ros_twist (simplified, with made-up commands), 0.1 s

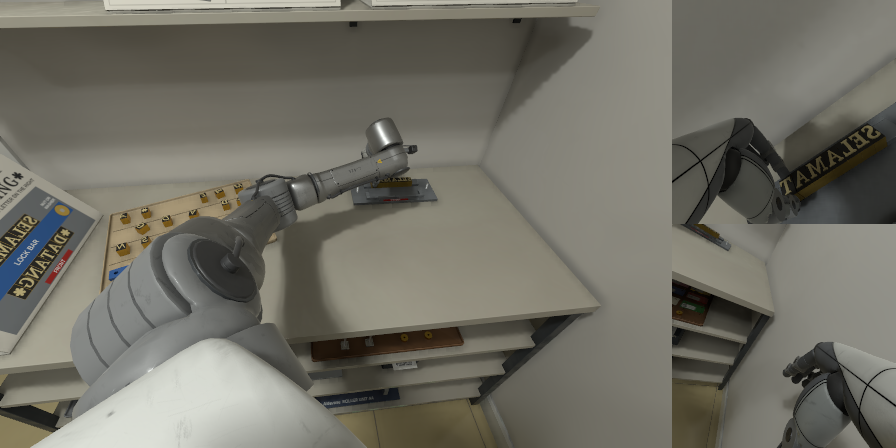R 468 -332 911, 0 0 -100, 91 42 0, 104, tips 9 -10 133, 25 112 135, 6 113 135, -11 113 131. L 708 584 837, 0 0 -100, -56 -83 0, 11, tips 15 -32 134, 17 -68 135, 7 -49 68, -11 -46 60. Base. Head 50 43. Camera 108 64 1374, 47 56 -68, 77 -64 0

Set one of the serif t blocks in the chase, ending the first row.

right_twist: {linear: {x: 0.000, y: 0.000, z: 0.000}, angular: {x: 0.00, y: 0.00, z: 0.00}}
right_gripper: {position: 0.104}
right_thumb: {thumb_x: 0.000, thumb_y: 0.000, thumb_z: 0.000}
right_index: {index_x: 0.000, index_y: 0.000, index_z: 0.000}
right_middle: {middle_x: 0.000, middle_y: 0.000, middle_z: 0.000}
right_ring: {ring_x: 0.000, ring_y: 0.000, ring_z: 0.000}
left_twist: {linear: {x: 0.000, y: 0.000, z: 0.000}, angular: {x: 0.00, y: 0.00, z: 0.00}}
left_gripper: {position: 0.012}
left_thumb: {thumb_x: 0.000, thumb_y: 0.011, thumb_z: 0.000}
left_index: {index_x: 0.000, index_y: 0.000, index_z: 0.000}
left_middle: {middle_x: 0.000, middle_y: 0.000, middle_z: 0.000}
left_ring: {ring_x: 0.000, ring_y: 0.000, ring_z: 0.000}
cmd_vel: {linear: {x: 0.000, y: 0.000}, angular: {z: 0.00}}
head: {pan: 0.00, tilt: 0.00}
